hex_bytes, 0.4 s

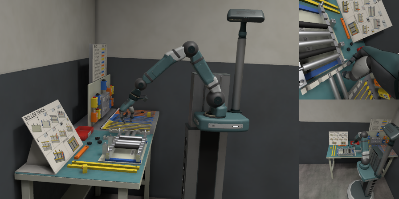R -114 491 1826, 13 97 22, -92 20 -32, 12, tips 15 28 124, 15 67 125, 6 44 74. Base. Camera 628, 1 19 98, 100 -4 0

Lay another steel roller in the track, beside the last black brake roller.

57B7518896F6915B2EDE2800800800800800800800800800800800800
